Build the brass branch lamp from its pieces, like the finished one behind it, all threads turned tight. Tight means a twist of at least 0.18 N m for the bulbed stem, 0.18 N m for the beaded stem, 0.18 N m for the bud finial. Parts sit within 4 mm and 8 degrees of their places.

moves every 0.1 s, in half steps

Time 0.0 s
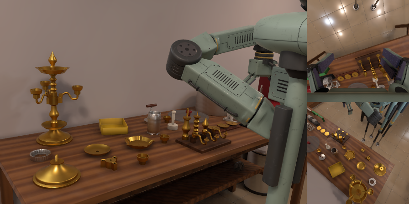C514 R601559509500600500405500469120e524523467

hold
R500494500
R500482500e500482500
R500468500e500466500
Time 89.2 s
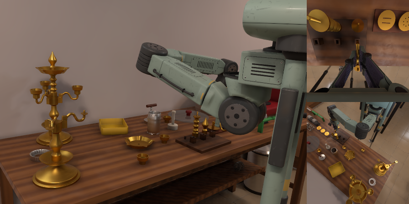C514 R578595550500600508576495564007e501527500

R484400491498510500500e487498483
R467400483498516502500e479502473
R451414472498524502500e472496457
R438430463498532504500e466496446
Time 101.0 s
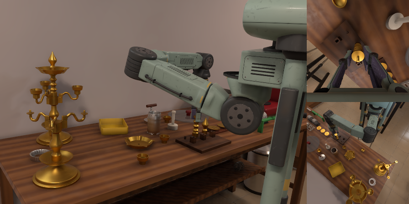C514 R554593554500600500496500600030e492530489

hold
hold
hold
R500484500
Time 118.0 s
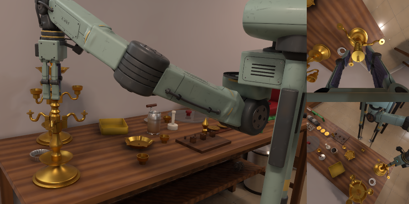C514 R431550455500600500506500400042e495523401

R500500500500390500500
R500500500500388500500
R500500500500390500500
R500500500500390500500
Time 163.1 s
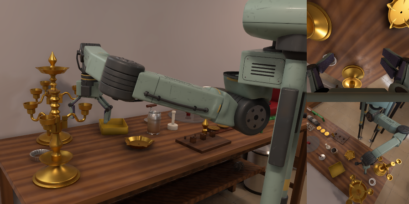C514 R449588505500600500599500489119e483532422

R591550524500446500500
R587546528500448500500
R588538540502452498500
R584532548502458498500
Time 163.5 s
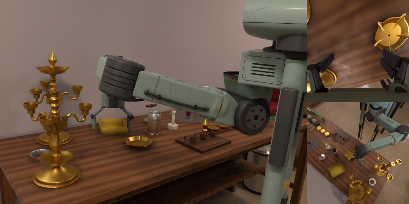C514 R469597512500600500596500527120e483532422

R583528556500462498500
R579524561500466498500
R573520559500468500500
R564518553500472500500
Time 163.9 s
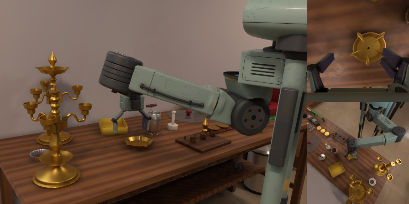C514 R486603525499600499586501550119e481530434

R548514538502480500500
R527508523502488500500
R514502509500494498500
R504500504500498498500
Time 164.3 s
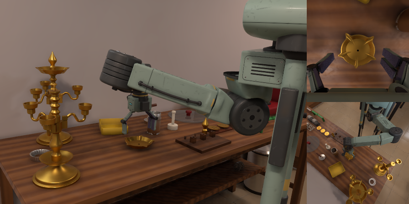C514 R491604529500600500582500557119e480530441

hold
hold
hold
R500520500500498500500
R500540500
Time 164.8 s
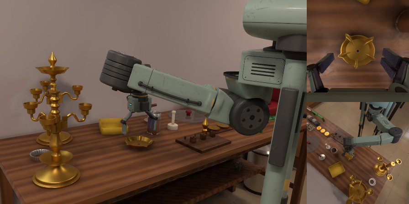C514 R491606529500600500582500558119e480531441

R502552500500498500500
R502552500
R500542500
R500528498
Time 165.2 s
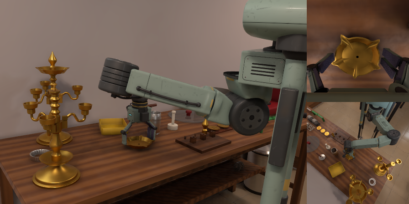C514 R492616529500600500581500558120e479536442

R500514498
R500504500
hold
hold
hold
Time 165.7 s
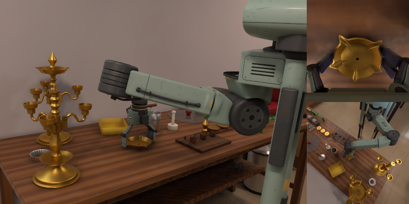C514 R492618529500600500581500558120e479536442

R500500500500500500470
hold
hold
hold
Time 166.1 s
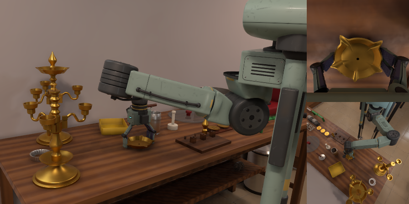C514 R492618529500600500581500558110e479536442

hold
hold
hold
hold
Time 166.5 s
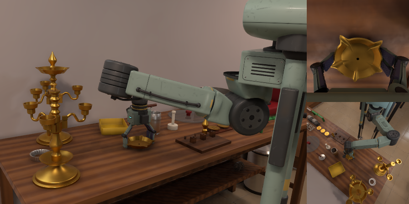C514 R492618529500600500581500558110e479536442

R498486500
R498460498
R498430496500498500500
R496404492500496500500
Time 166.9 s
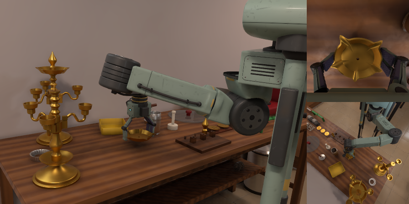C514 R491607529500600500581500559110e480532441

R489394486500492500500
R483392479500486500500e513472469
R476396467500480500500e508490462
R468406457500476498500e514482457
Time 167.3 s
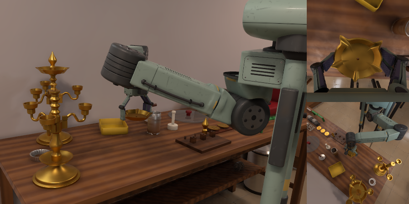C514 R487585523500600501573500568110e483525433

R462416450498470498500e522466451
R457424442498466500500e516486451
R453436438498462500500e510504450
R451450436500462500500e516498451
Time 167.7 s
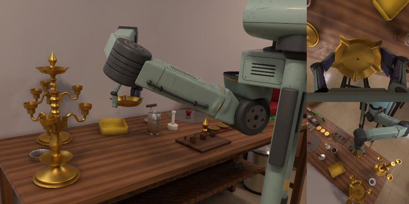C514 R477569510500600501552499585110e486522422

R451454434498462500500
R453456436498464500500
R453456436500462500500
R453456436500462500500
